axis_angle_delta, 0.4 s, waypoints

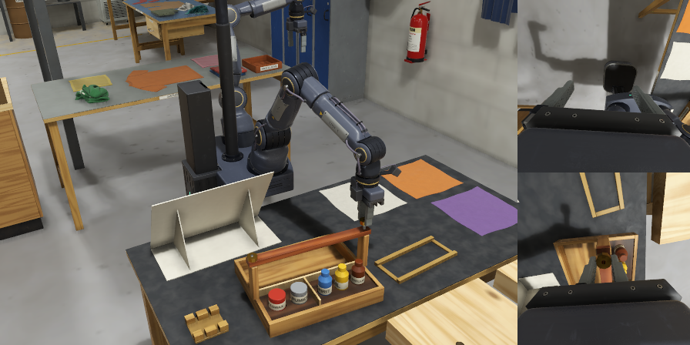R 130 -694 221, 0 0 -100, -5 -100 0, 27. L 408 272 483, 0 0 -100, 0 -100 0, 110. Base. Camera -620 -1711 1060, 33 81 -48, 92 -40 -4

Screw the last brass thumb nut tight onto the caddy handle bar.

right position: 0.0 0.0 -0.5; gripper: 2.2
left position: 0.0 0.0 0.0; rotation: -0.72 -0.69 0.07 0.1
base: 0.0 0.0 0.0
